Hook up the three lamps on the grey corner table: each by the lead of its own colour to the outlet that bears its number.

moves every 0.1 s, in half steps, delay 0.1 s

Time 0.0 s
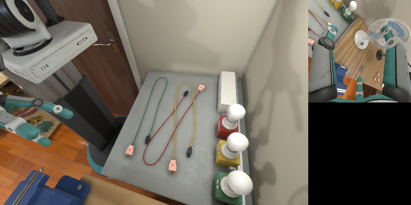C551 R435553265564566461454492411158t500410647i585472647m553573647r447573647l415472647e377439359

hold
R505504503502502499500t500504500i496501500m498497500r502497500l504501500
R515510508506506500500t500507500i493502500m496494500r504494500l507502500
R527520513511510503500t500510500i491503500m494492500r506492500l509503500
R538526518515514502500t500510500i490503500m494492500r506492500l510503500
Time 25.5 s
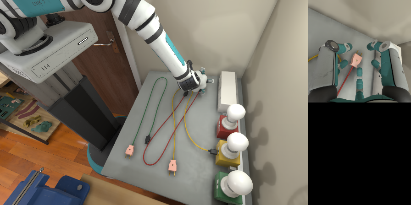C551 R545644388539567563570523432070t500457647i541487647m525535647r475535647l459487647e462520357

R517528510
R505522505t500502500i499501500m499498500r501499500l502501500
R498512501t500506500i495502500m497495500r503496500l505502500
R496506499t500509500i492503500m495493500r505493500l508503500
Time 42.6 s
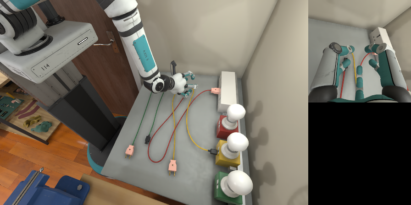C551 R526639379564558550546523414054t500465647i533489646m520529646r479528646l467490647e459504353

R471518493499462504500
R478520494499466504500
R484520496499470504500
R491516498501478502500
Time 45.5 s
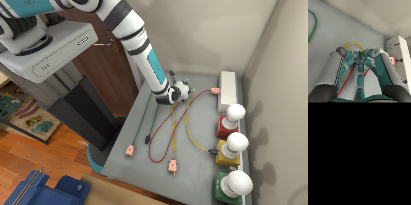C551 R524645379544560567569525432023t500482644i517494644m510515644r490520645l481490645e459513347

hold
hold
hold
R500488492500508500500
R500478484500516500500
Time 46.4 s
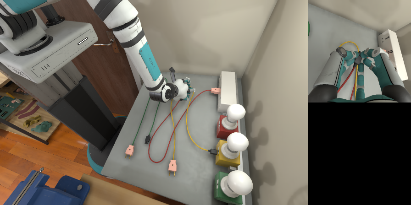C551 R525640371556560556554525420023t500482644i517494644m510514644r490520645l481490645e457505345

R503488445500538500500
R503492445500536500500
R505494445500536500500
R505498445500538500500
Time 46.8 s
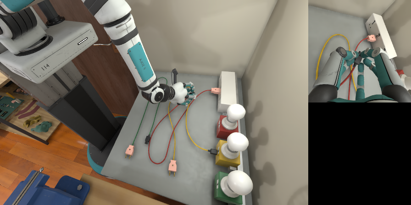C551 R527638359569560539530526408022t500482644i517494644m510514644r490520645l481490645e456502343

R506500446500538500500
R506502446500538500500
R508504446500536500500
R508506446500538500500
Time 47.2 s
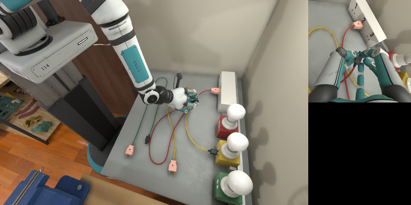C551 R529639347577560519504526404022t500482644i517494644m510514643r490520645l481490645e456502343

R508508448500538500500
R511510449500538500500
R513512451500538500500
R514516453498536501500
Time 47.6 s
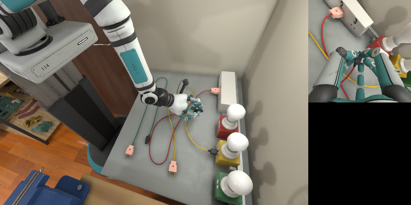C551 R531641335579561498478527406022t500482644i517494644m510514643r490520645l481490645e457505344

R514518461498532501500
R514518469500526500500
R516516477499518498500
R512518484
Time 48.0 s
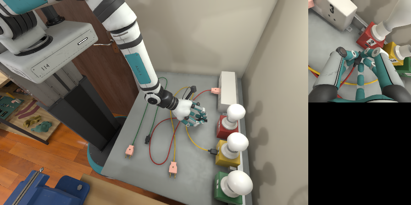C551 R535645327577561481458527413022t500482644i517494644m510514643r490520645l481490645e459510346

R506510492
hold
hold
hold
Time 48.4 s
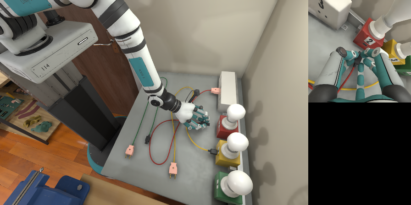C551 R536647325577560480457526414022t500482644i517494644m510514643r490520645l481490645e459512346

hold
R517500493492502502500
R534500486487504504500
R534500488490504503500
R525502491
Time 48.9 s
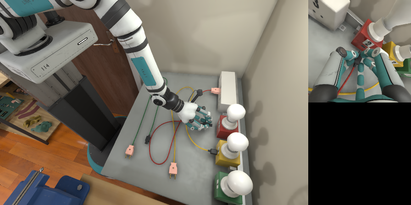C551 R541648324576560475455520413022t500482644i517494644m510514643r490520645l481490645e460514348

R515500494
R509496495
R505496496
R505498496
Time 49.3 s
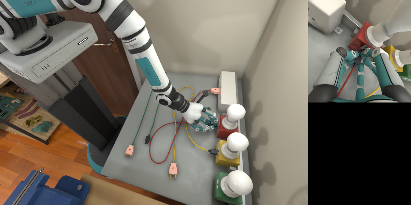C551 R545648323575561474454520413022t500482644i517494644m510514643r490520645l481490645e460516348

R505498496
R505498496
hold
hold
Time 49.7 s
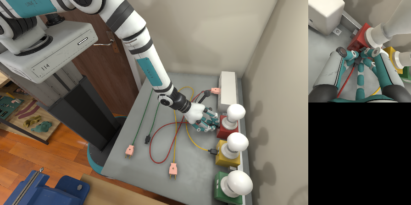C551 R546648322575561474454520413023t500482644i517494644m510514643r490520645l481490645e460516348

hold
R499496498497500490500t500503499i496501498m498497498r502491496l506506497
R498496499497500482500t500504498i493502496m497495497r503489495l509507495
R496498499496498478500t500504498m497495497r503489495
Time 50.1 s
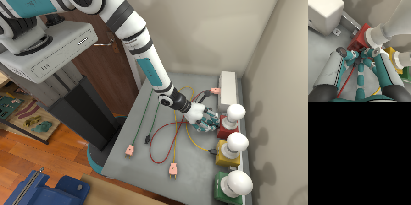C551 R546648322577557473455521413020t500484644i515495643m509513643r491520645l481490645e460518348

R496498499497498480500
R496500499497500480500
R498500499495500483500r501490496
R499500498496500487500
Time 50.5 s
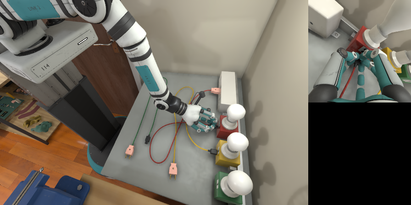C551 R545648322585546473459525412015t500486642i511496640m507510641r493519644l484489644e461524347

R501500498499500490500
R503500497500496494500
R505498495501494498500
R506496492501492498500
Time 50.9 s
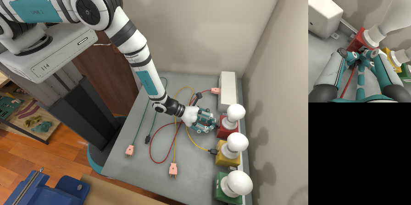C551 R546649322587541474461526411014t500486642i511496640m507510641r493519643l484489643e460526346

R506494492501494498500
R505496496502502499500
R507496502502512499500
R507496504501516498500
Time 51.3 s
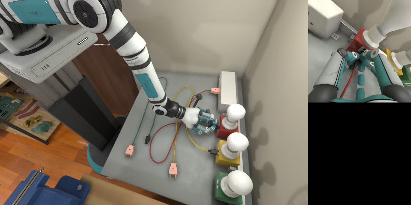C551 R546649321588541475462527412014t500486642i511496640m507510641r494518643l485488643e460526346

R507496504501514498500
R506496498499502498500
R504496493500490500500
R504496491500490500500
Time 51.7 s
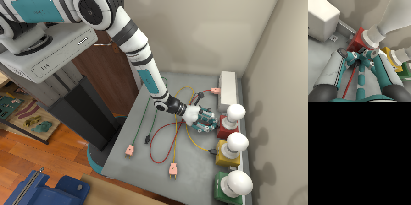C551 R547649322587541471458528414014t500486642i511496640m507510641r495518643l485489643e461526347

R505494495499494498500
hold
R503496497
hold
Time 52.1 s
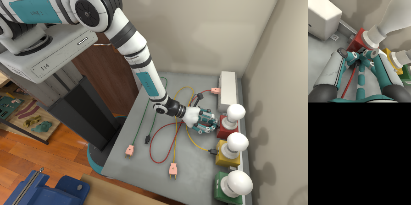C551 R547649321588541474461528412014t500486642i511496640m507510641r495518643l485489643e460526346

hold
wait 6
R506492498t500499500i501500501m501501500r498492498l503508498
R508488498t500492504i510497506m506508506r495502504l494502504
R506486498499502496500r493502505l493502505
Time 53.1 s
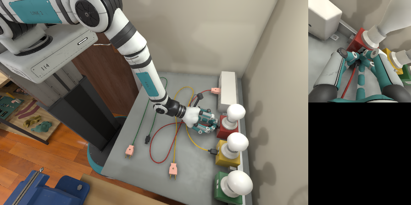C551 R547648321588541474461528412015t500486642i512496641m508510641r494518643l485489643e460526346

R501488498t500491504i511497505m506508505r491503505l490502505
R498492499499500496500r491501502l492504502
R498490499498500494500r492499501l495506501
Rt500496500i509497502m503504500r492501500l494504500
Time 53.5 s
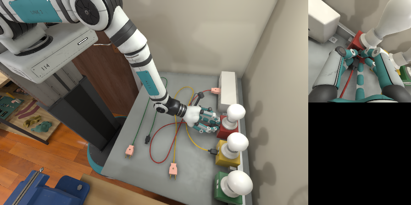C551 R548646321589538474462528412033t500476647i519494645m514519647r485522648l475490648e460526346

R496494501t500499500i508498502m501501500r495498499l498505499
R496494501t500496500i511496503m502503500r495500499l496503499
R496492501t500499500m501501500r498498498l499503498
Rt500496500i513496503m503504500r497501498l497502498
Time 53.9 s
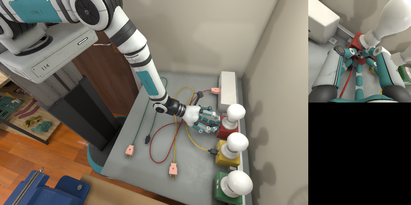C551 R547645321589537473462528412040t500473647i524492646m516521647r480524648l470492648e460525346

R494496500t500499500i502499500m501501500r500499498l500502498
R494496500501502502500t500496500i502499500m502504500r498501499l497500499
R492496500501502504500t500498500i498501499m501502500r500500499l499500499
R485500504502500508500t500495500i501500499m503504500r498503499l497499499
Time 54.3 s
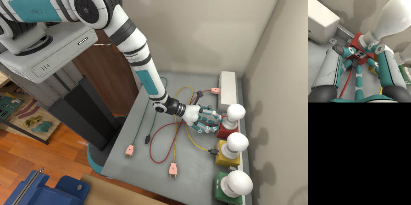C551 R547645321588538473461528412046t500470647i531490647m517524647r479525647l468492646e460524347

R477502506503500510500t500499500i498501499m501500500r501500499l501499500
R478504504505500511500r503500501l503499501
R485506504505500511500t500503500m499498500r502501501l501498501
R490506501503500510500t500504500i496501500m497497500r503499501l503499500
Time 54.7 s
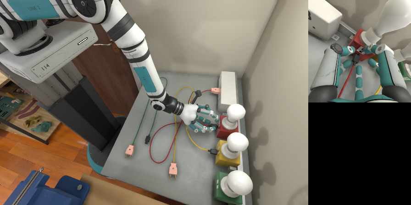C551 R543646323586545474459528413048t500468647i530490646m519525647r480526646l468491647e460520347

R494504502502500506500t500505500i496501500m497496500r503496500l505501500
R496504499501500504500t500505500i496501500m497496500r503496500
R496502499t500506500i496502500m497496500r503496500l506502500
R496502499t500506500i496502500m497496500r503496500l505501500
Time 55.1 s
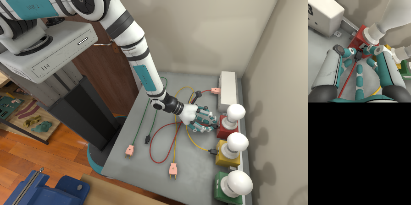C551 R542648323584549474458527413038t500474647i526492646m516522647r483523647l473491647e460520347

R496504501t500506500i496501500m497496500r503496500l505501500
Rt500505500i495501500m497496500r503496500l505502500
R498500499i495501500m497496500r503496500l505502500
Ri496502500r503496500l505502500
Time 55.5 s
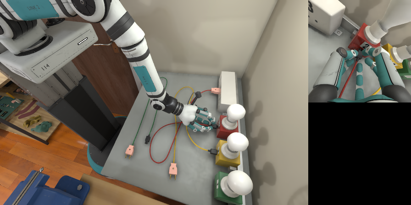C551 R542649323583549474458527413027t500481647i521493647m513517647r486519647l478493647e460521347

Rt500503499i497501499m498497499r502497499l503501499
R500498500t500500499i498501500m499499500r502497500l502501500
Ri499500500
Rt500501500m499499500r501499500l501500500
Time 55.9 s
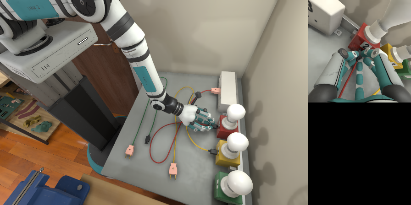C551 R542649323584549474458527413020t500483646i518494646m511515647r489516647l482494647e460521347

R499498498t500503501i497501500m498497500r502497500l504501500
R503498497t500502499i496501498m497496498r503496498l505501498
R509496495t500501500i499500500m499499500r501499500l501500500
R513494494t500501499i499500499m499499499r501499499l502501499
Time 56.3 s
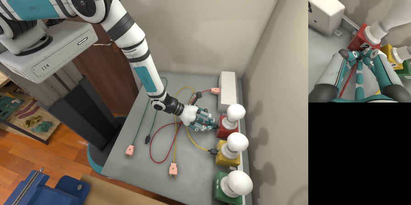C551 R543649323583549474458527413015t500485646i515495646m509512646r490513646l485495646e460521347

R520490490t500505498i494502497m496494496r505493496l508503496
R525490487r506493496
R529488486
R527490486
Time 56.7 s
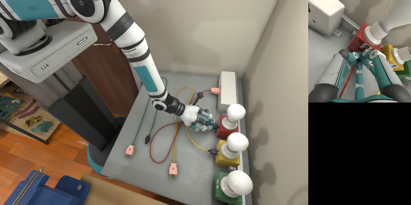C551 R544649322583550475457527413009t500488644i511496644m506509644r491512646l485494646e460521346

R525490487m498497499
R528490488
R529492494r504495497
R531490498
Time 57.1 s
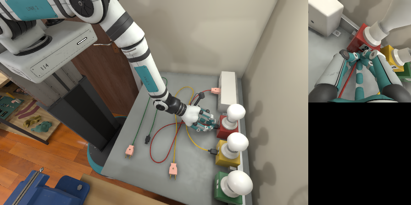C551 R544649322582551475457526414008t500489644i511496644m506509644r491512645l485493646e460521346

Rt500500501i499500500m500499499r503496498l506503498
Rt500496502i503499502m503503501r500499500l501501500
R527490492t500493502i506498503m505506502r498502501l498500501
R524490489t500495501m504505502r499501501
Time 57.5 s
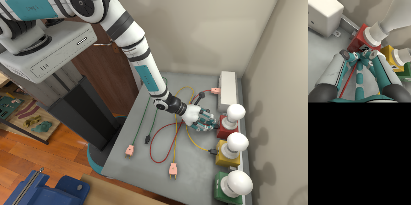C551 R545649322582551474457526414012t500487646i513496645m507510645r490514646l484495646e460521347

R516492491t500494500i507498501m505506501r497504501l496497501
R509494495t500498500i503499500m502502500r499502501l498498501
R505494496t500495500i505498500m503504500r498505501l496496501
R501494498t500498500i502499500m502502500r499504501
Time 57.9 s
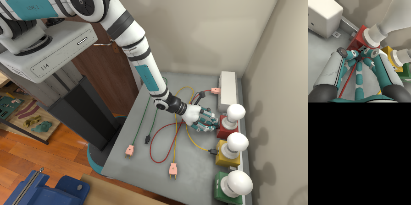C551 R545648322583550474457526414024t500481646i519494646m511516646r487516646l480495646e460521347

R499492498t500495500i505498500m503504500r497507501l494496500
R496490499t500498501i502499500m502502501r499504501l497497500
R487488504t500495500i505499500m503504500r498505500l496498499
R481488505t500493500i507498500m504506500r497504499l495499500
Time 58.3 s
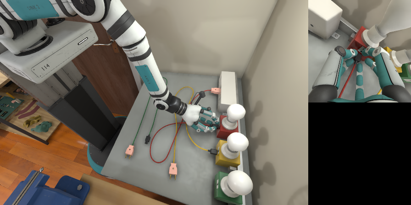C551 R545647322583549474458527413033t500476647i523492646m514519646r485522647l475491647e460519347

Rt500490500i510497500m506508500r495506499l493499500
R494496500t500492500l493499500
Rt500495500
Rm502502500
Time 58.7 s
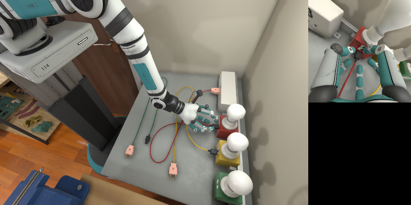C551 R543646323583549474458527413051t500466647i532490646m519527646r480527646l468490646e460518347

R496496499t500499500i502499500m501502500r499501500
R487486499501504502500t500496500i505498500m503504500r497504500l496499500
R479474498503508503500t500492500i508497500m505507500r495506500l493498500
R473468491507516509500i507498500r496506500l493498500
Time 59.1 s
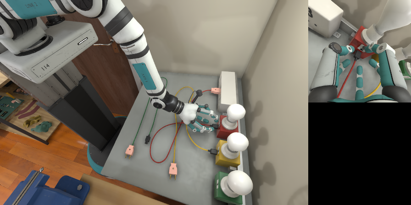C551 R541644323583549473456527414057t500463646i535488646m522530647r479530646l465489646e460515347

R467470484508526514500r497504500l495498500
R465472479509532518500
R464478475511532518500
R463482471513532515500
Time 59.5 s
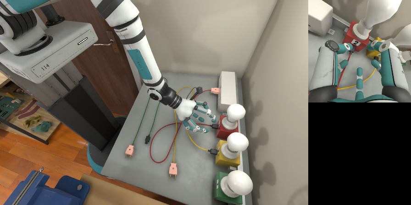C551 R534639319571559462438526426069t500457646i541487647m525535647r475535646l459487646e458504350

R464484467512534513500
R463488465510534514500
R463490465510534512500
R463490463511534509500
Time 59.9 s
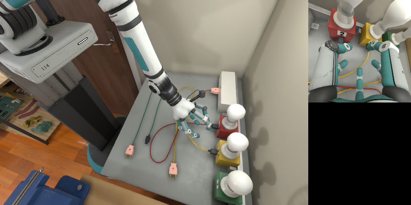C551 R527637312554569453420525445070t500457646i541487647m525535647r475535646l459487646e456498350

R464492460510536507500
R463496456508536506500
R463498456505536505500
R461498457503536503500
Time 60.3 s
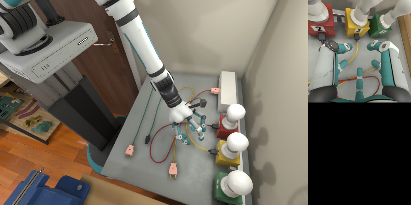C551 R519636303538575446408524469070t500457646i541487647m525535647r475535646l459487646e455496348

R463500456501536502500
R462504454498538501500
R462506454496538501500
R465506456494536500500
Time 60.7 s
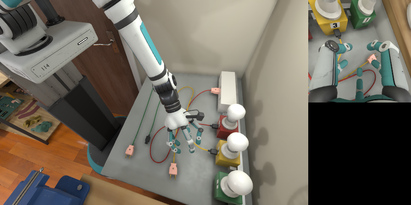C551 R511637293521576438403523495070t500457646i541487647m525535647r475535646l459487646e455498345

R465510458492536500500
R467514457490536501500
R468518459490534503500
R474518466490530503500
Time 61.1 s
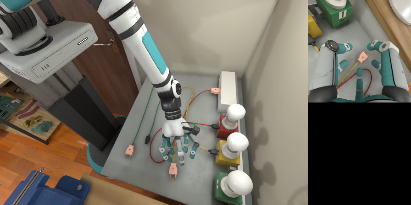C551 R503639284503572430405523520070t500457646i541487647m525535647r475535646l459487646e456505342

R480520474490526503500
R487518485492518502500
R492514494494512502500
R495506497
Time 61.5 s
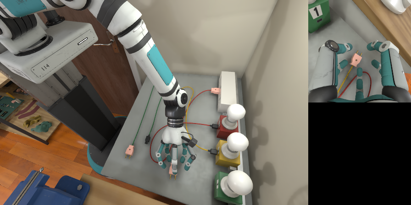C551 R500644279490568427409523534070t500457646i541487647m525535647r475535646l459487646e458513341

R498502499498502501500
hold
R498498501
R496500499
